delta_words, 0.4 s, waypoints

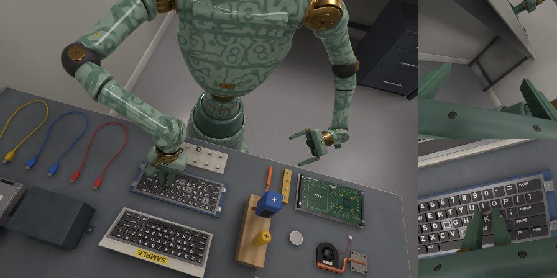R -85 766 271, -8 94 -33, -97 0 25, 15. L 435 911 470, -92 9 -39, -38 -51 77, 110. Base. Camera 1658, 6 87 49, 100 -7 0

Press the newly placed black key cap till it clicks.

R left 2 down 1 near 1 cw 1 close 15 L right 0 B500500500
